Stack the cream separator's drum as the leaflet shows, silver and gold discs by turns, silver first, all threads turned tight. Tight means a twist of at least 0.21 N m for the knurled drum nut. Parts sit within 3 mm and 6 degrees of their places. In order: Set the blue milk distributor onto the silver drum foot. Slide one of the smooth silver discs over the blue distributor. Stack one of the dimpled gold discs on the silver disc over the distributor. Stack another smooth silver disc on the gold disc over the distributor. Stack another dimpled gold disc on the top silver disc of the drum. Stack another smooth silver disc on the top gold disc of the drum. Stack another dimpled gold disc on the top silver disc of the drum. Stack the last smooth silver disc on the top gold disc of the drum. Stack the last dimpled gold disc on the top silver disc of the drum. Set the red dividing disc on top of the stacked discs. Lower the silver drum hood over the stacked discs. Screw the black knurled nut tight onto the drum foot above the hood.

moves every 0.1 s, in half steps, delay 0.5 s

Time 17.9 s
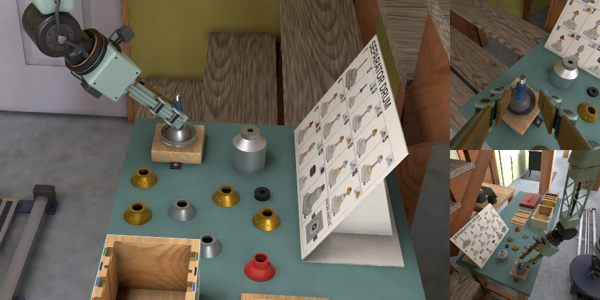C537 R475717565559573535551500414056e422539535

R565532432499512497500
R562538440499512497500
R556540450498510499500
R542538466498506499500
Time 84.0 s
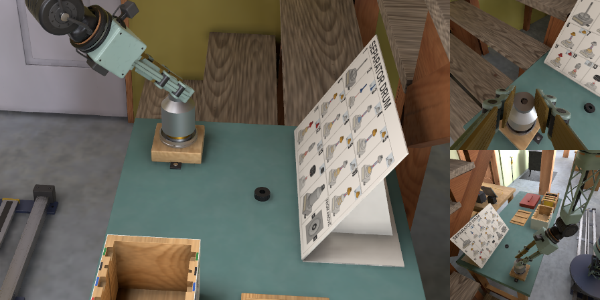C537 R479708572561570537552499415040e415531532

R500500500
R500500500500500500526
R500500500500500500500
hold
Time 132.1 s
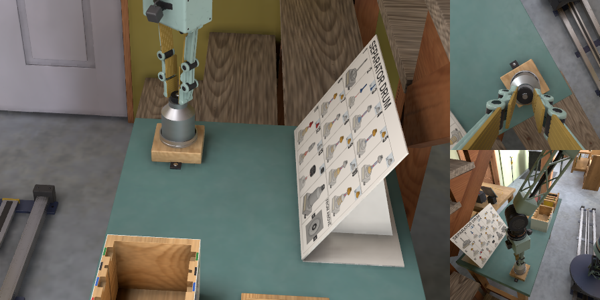C537 R480709573500600500424500565031e419533529

R500494500500500500540
R498470499500500500540
R496440499500500500535
R489414494
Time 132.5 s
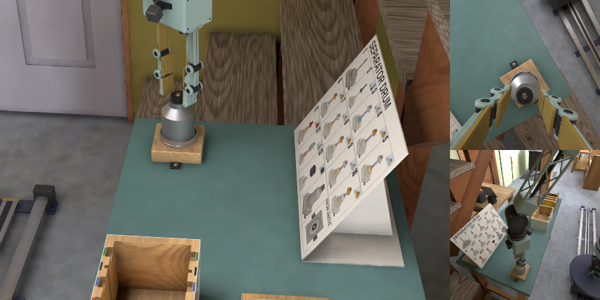C537 R480709573500600500425500566056e419533530

R480406486
R461416473
R451434465
R455460466
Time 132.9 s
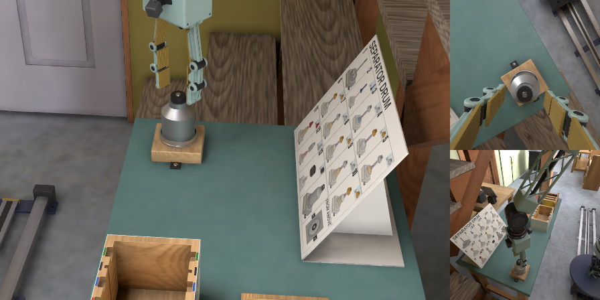C537 R480704572500600500425500566086e418531529

R467480475
R483496488
hold
R500502500
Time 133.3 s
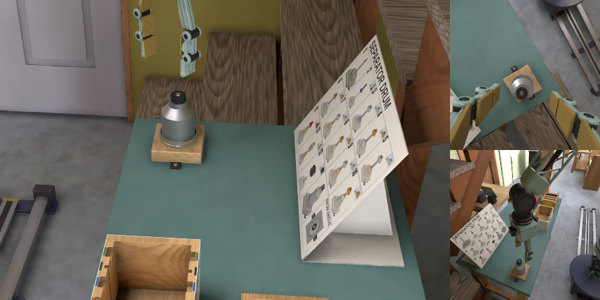C537 R474686568501600501425501566100e407518521

hold
hold
R500500500
hold
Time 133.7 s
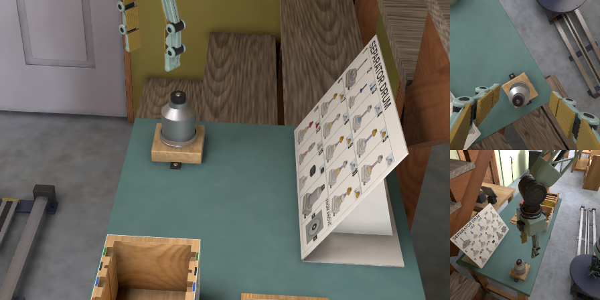C537 R468681564501600501425501566100e401511516

hold
hold
hold
hold
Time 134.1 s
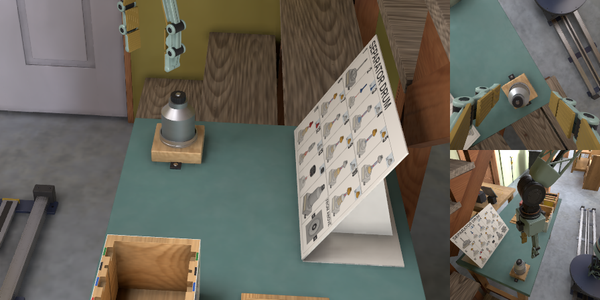C537 R468681564500600500425500566100e401512517

hold
hold
hold
hold
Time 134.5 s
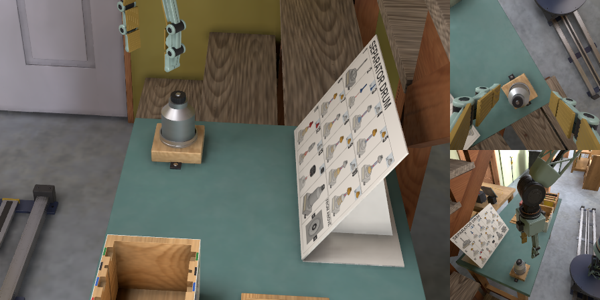C537 R468681564500600500425500566100e401512517

hold
hold
hold
hold
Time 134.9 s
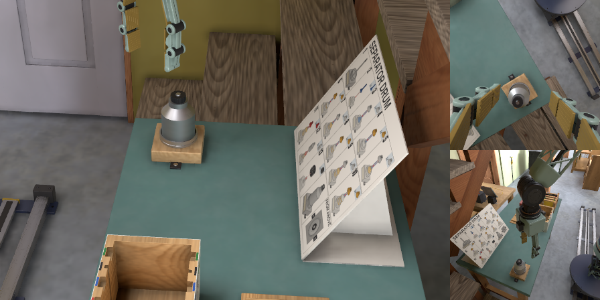C537 R468681564500600500425500566100e401512517

done
